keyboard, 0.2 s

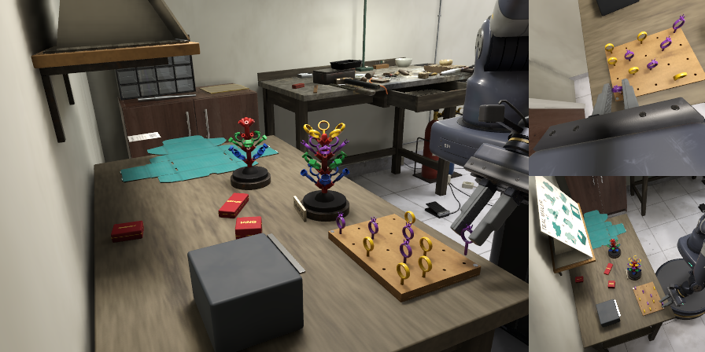R 266 285 486, -65 72 -26, -37 0 93, 21. Base. Camera 1151, -2 36 93, 100 6 0

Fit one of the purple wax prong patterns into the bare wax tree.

> a7 r33 w13 k3 e4 l3 x1
